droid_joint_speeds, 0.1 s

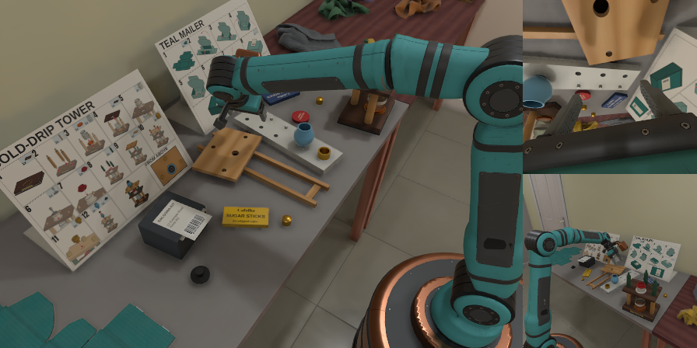R joints -12 12 97 -35 70 95, 792 32 121, 17 -51 -84, 94 33 0, 89. Camera 209 736 821, 42 -55 -72, -80 -60 0

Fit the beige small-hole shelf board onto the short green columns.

[-0.23, 0.27, -0.14, -0.17, 0.14, 0.42, 0.19]
